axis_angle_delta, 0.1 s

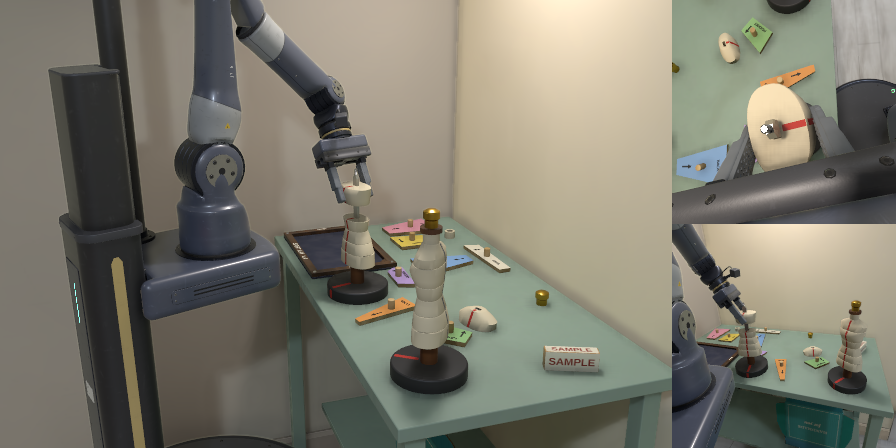R 324 -122 223, -4 -53 -85, -100 7 0, 56. Base. Camera -508 -1314 638, 52 79 -31, 83 -56 -2

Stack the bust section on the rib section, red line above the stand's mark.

position: 0.0 0.0 -2.7; rotation: 0.66 -0.71 0.25 0.2; gripper: 5.0
base: 0.0 0.0 0.0
